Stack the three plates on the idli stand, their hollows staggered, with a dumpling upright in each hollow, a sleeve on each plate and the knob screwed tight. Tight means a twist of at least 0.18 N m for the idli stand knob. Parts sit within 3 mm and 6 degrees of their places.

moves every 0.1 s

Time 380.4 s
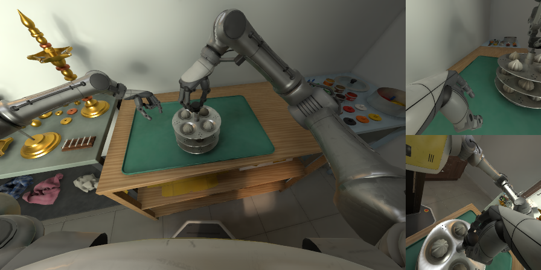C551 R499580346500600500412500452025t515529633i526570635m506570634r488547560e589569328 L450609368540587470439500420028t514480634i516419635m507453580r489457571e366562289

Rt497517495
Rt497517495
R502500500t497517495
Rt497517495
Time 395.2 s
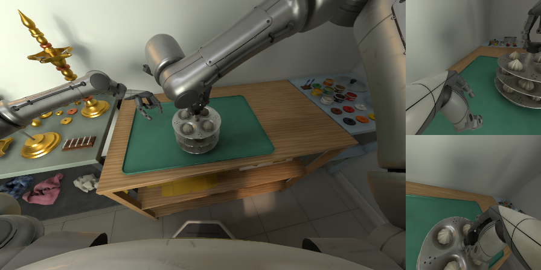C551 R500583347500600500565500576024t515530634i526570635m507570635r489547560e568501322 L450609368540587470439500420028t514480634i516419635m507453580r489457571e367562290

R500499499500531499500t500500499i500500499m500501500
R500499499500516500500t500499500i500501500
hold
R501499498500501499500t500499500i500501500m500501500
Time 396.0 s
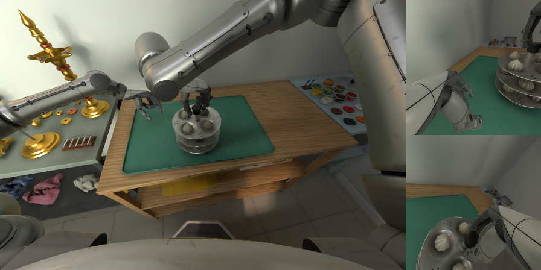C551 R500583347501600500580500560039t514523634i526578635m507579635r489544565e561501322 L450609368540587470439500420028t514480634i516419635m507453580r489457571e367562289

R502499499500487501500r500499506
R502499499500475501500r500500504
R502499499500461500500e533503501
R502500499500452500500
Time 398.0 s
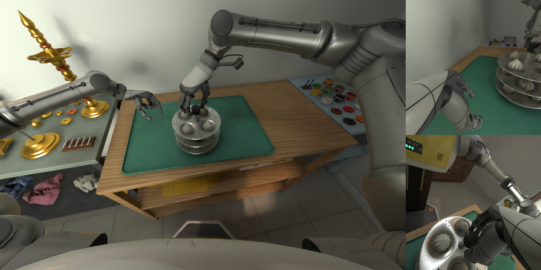C551 R499584347499600501423500437040t514523634i526579635m507579635r489544571e597531326 L450610368540587470439500420028t514480634i516419635m507453580r489457571e366562289

R500499498499447499500
R501499498500452499500t501504500i500496500m500496500
R501499499500461499500t501507500i500492500m500493500e458505509
R502500499500475498500t502510500i500490500m500490500
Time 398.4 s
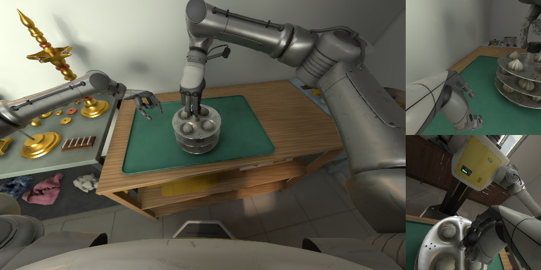C551 R499583347498600500474499403030t515527634i526573635m507574635r489544571e580535331 L450609368540587469439500420028t514480634i516419635m507453580r489457571e366562289

Rt500504500i500498500m500498500
Rt501509498i499498499m500498499r500500497
Rt501517495i499494498m500495497
R501499499500509500500t501517495i499493498r500500497
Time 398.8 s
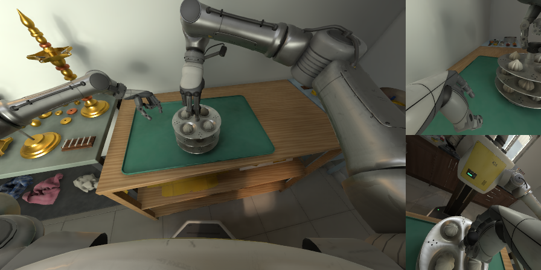C551 R500583347500600500478500403025t515530634i525572635m507571634r489544569e577535332 L450609368540587469439500420028t514480634i516419635m507453580r489457571e366562289

R501499498500521500500t501517494i499492497m499493497r500500497
R502499498501535500500t501517495r500500497
R501499498501546500500t501517495i499492498r500500497e542491489
R501498498500552500500t501517495m500495498r500501497
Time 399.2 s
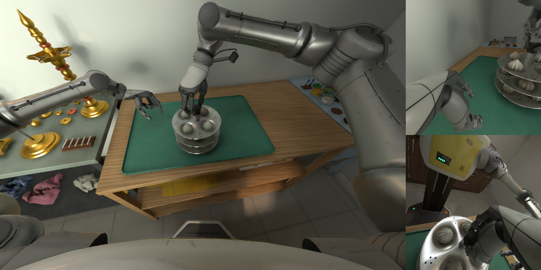C551 R500584347501600500431501427024t515531633i526571635m506570634r489544565e589534329 L450609368540586469439500420028t514480634i516419635m507453580r489457571e366562289

R501498498500554501500t501517495r500501497e543479482
R501499498501554501500t500517495r500501497
R501499498501554501500t500517495r500501497
R500498498501550501500t501519494i498490497m500493498e516454478
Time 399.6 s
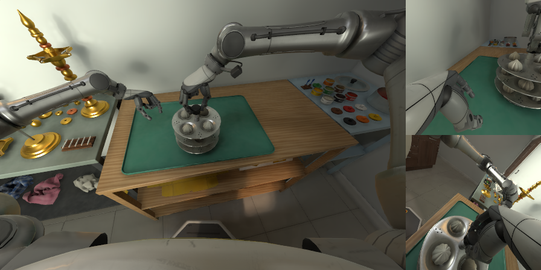C551 R500584347501600500400501494024t515531633i526571635m506570634r489545561e604522321 L449609368540586469439500420028t514480634i516419635m507453580r489457571e366562289

R500498498501545501500t501519494r500501499
R500499497501542501500t501519494r500501499e499466486
R500499497501541501500t501520494
R499498497501542501500t500520494i499491498
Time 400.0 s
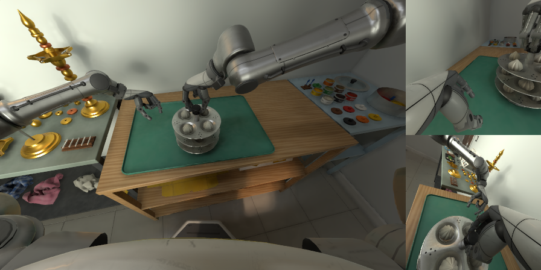C551 R500584347501600499414501551024t515531633i525571635m506570634r489546560e605508315 L450609368540586469439500420028t514480634i516419635m507453580r489457571e366562289

R499499498501545501500t500520494e487504508
R499499498501550500500t500520494
R498498498501552500500t500519494
R498499499501554500500t500519494i498490497e452486512
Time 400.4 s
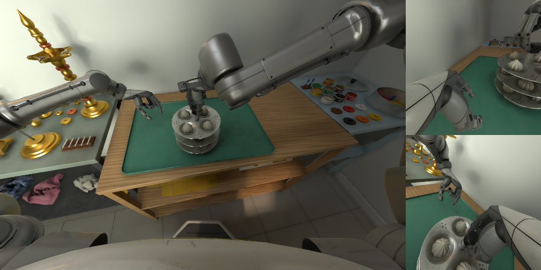C551 R500584347499600499468501595024t515531633i526571635m506570634r489546560e597508319 L450609368540587470439500420028t514480634i516419635m507453580r489457571e366562289

R498499499501554499500t500519494
R498499499501553499500t500519494
R498498500501553499500t500519494m500493498e442488505
R499498500500554499500t500518495i499491498
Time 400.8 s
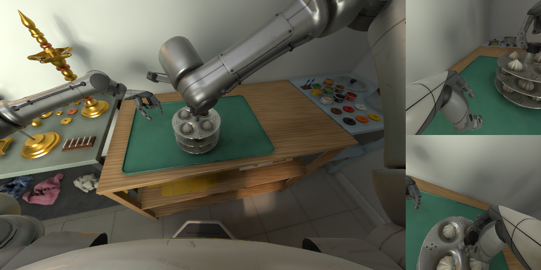C551 R499584347499600500541501591024t515531633i525571635m506570634r489546560e576502322 L450609368540587469439500420028t514480634i516419635m507453580r489457571e366562290

R499498500500549499500t500509498i500496499m500497499
R500499499500540499500t500500499i499500500m500500499
R500499499501526499500t500499500i500501500m500501500
R500498500500512499500
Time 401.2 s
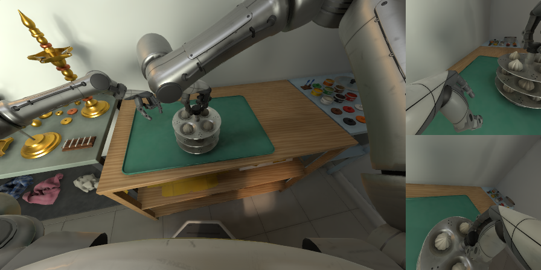C551 R500584347500600500579500561028t515528633i525572635m506572634r489546560e562501322 L450610368540587469439500420028t514480634i516419635m507453580r489457571e367562289

R500498499t500499500i500501500m500501500
Ri500502500
Rt499496500i500504500m500504500r500499501
Ri500505500m500506500r500498505
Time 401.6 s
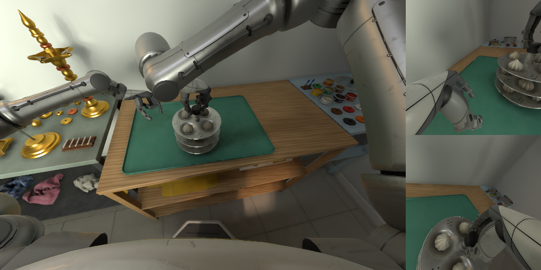C551 R499584347500600500580500560033t515526634i526575635m506575635r489546560e561501322 L450609368540587470439500420028t514480634i516419635m507453580r489457571e367562290

R501499499501494500500t499496500r500499507
R501499499501482500500r500500507
R502500499500467500500r500499506e525501500
R503500499500456500500
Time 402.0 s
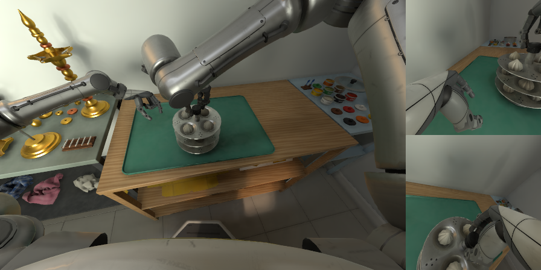C551 R499584347501600500556500583039t514523633i526578635m506579635r489544569e566501322 L450609368540586469439500420028t514480634i516419635m507453580r489457571e367562289

R502499498500450500500t500500501m501499501r500499503
R502499498500447501500e554513498
R502499498499446501500
R502499498500447501500
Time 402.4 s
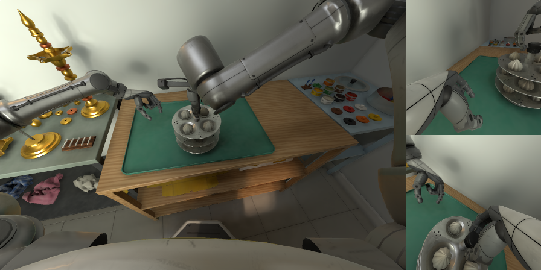C551 R499583346501600500485500599039t514523634i526578635m507578636r489544571e586505321 L450609368540587470439500420028t514480634i516419635m507453580r489457571e366562290

R502499499500447501500e551518491
R502500499500447501500
R502499500500449501500
R502499499499453501500e518495489
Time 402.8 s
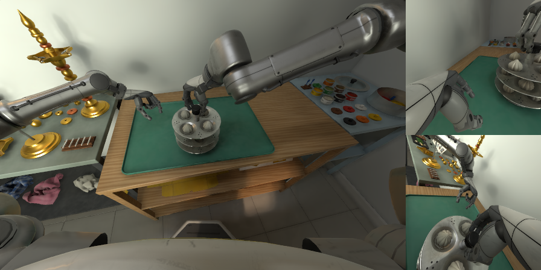C551 R500584346502600501423501564039t514523634i526578635m507578636r489544571e603510317 L450609368540587470439500420028t514480634i516419635m507453580r489457571e366562289

R502499500499456501500e502480489
R501498501499460501500e496486495
R500497502500463501500e501517508
R500498500500462501500e505550520
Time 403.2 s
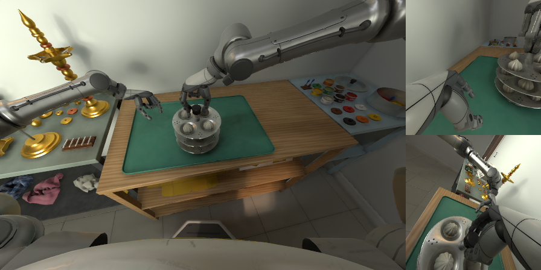C551 R500583347501600501401501513039t514523634i526578635m507578636r489544571e604507316 L450609368540587470439500420028t514480634i516419635m507453580r489457571e367562290

R502500499499456501500e499562525
R502500499499450500500
R500499499499447500500
R499498498499446500500
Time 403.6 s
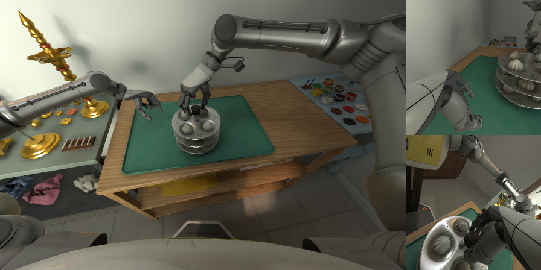C551 R500584347500600500416500446039t514524634i526578635m507578636r489544571e600529325 L450609368540587470439500420028t514480634i516419635m507453580r489457571e366562289

R500499499500447499500e451522520
R501499499500449499500t500503500i500498500m500497500
R501499499500456499500t501506500i500495500m500494500e453508512
R501500499500466499500i500492500
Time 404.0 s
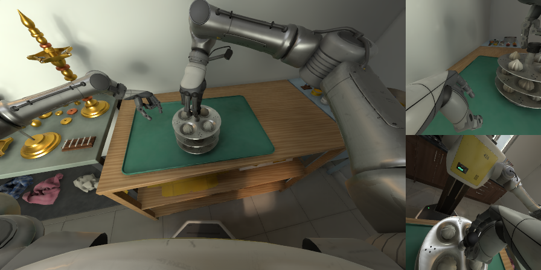C551 R500583347498600500468499405031t515527635i526575635m507574636r489544571e583536331 L450609368540587469439500420028t514480634i516419635m507453580r489457571e366562289

R501500500500481498500t501505500i500496500m500494500
R502500499501493498500t500500499i500495500m500495500
R502499499t500505499i500498500m499498499
R502499499501503499500t501513497i499494499m499495498r500500498
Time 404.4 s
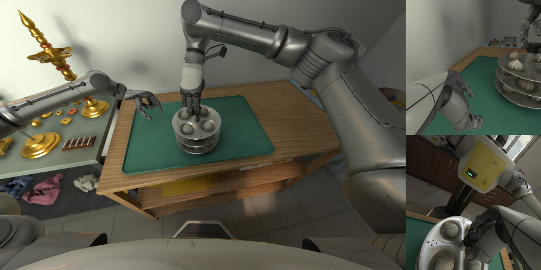C551 R500584347500600500478500402027t515528634i526571636m507571636r489544571e577536332 L450609368540587470439500420028t514480634i516419635m507453580r489457571e366562289

R501499500500514499500t502517496i499494498m499494497r500500497e509498498
R501499499500527500500t501516496r500500497
R502499498500540500500t501516496i499492498m500493498r500500497e535492492
R502499498501548500500t501517495i499491497m500492497r500500497
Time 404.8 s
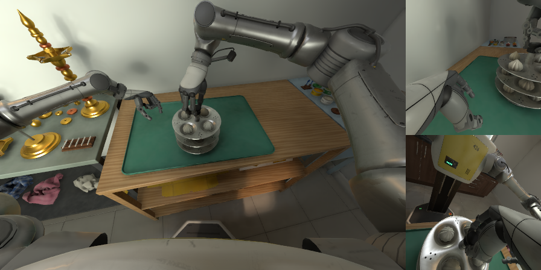C551 R500584347501600500440501420024t515530634i526571635m506570635r489544567e586534330 L450609368540586469439500420028t514480634i516419635m507453580r489457571e366562289

R502499498501552501500t501519494i498490497r500500497
R501499498501553501500t501521494i498489497m500491497r500501497e543477480
R501499498500554501500t501522493r500501497
R501499499501553501500t501521494m500491497r500501497
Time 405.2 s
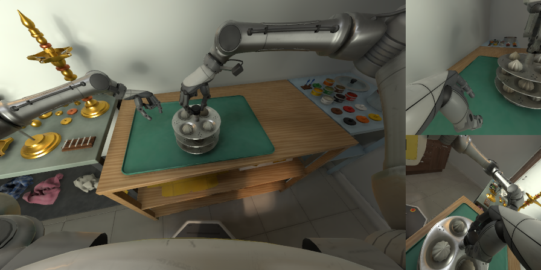C551 R500584347501600500401501483024t515530634i526570635m506569635r489545563e602524322 L450609368540586469439500420028t514480634i516419635m507453580r489457571e366562289

R501499498501548501500t501521494r500501497e511453478
R501499498501542501500t501521494
R501499498501540501500t501521494r500501498e497470488
R500499497501540501500t501521494r500501499
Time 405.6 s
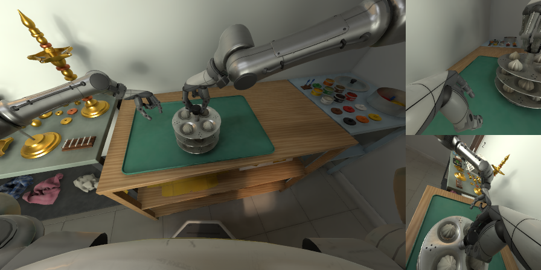C551 R500584347501600500410501543024t515530634i526570635m506569635r489546560e605508315 L450609368540586469439500420028t514480634i516419635m507453580r489457571e366562289

R500499497501542501500t501522494 L501499499
R499499498501546500500t501521494
R499499498501551500500t501521493e471500513
R499499498501553500500t501521493
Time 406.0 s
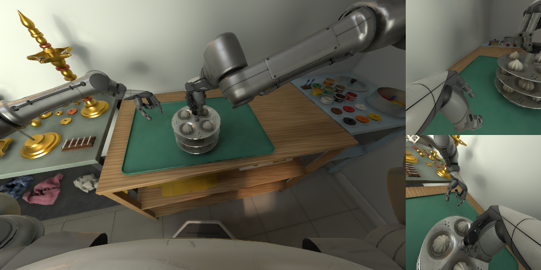C551 R500584347500600499456500590023t515531634i526571635m506569635r489546560e600509318 L449609368540587469439500420028t514480634i516419635m507453580r489457571e366562289

R499499499501554500500t501521493e449485511
R499499499501554499500t500521493
R499499499501554499500t500521494
R499499500500553499500t500521494e442489504
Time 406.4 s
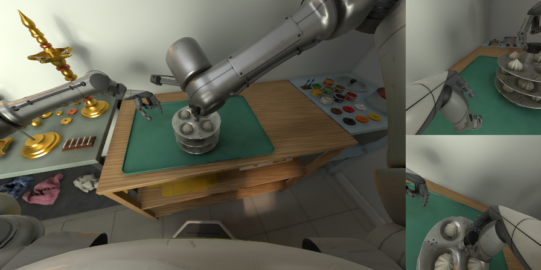C551 R500584347499600500529500596023t515530634i526570635m506569635r489546560e580503322 L450609368540587470439500420028t514480634i516419635m507453580r489457571e366562290

R499499500500552499500t500517495i498491497m500493497
R499499500500546498500t500507498i499497499m500497499
R499499500500537498500t500501500i500501500m500501500
R500499500500522499500t500499500
